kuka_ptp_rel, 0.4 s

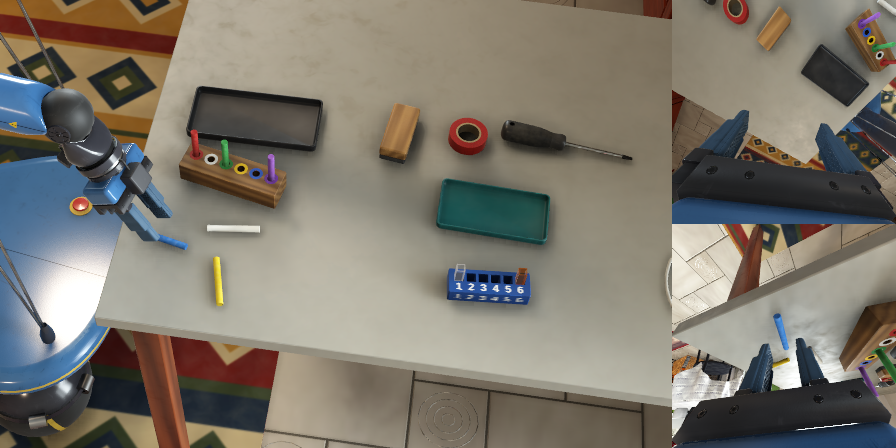R joints -9 -15 95 -8 -51 16, 439 -186 43, 50 -4 -87, 7 100 0, 34. L joints 0 30 85 0 -114 123, 600 215 271, 2 0 -100, -84 -54 -1, 94. Torso joints 819. Camera 913 -1014 1424, -13 54 -83, 96 29 4

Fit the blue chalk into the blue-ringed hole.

R: PTP_REL {A1 0.00, A2 1.07, A3 -4.85, A4 -0.48, A5 3.76, A6 0.73}
R: GRIP(7.0)
L: PTP_REL {A1 0.01, A2 -0.03, A3 0.07, A4 0.00, A5 -0.03, A6 -0.01}
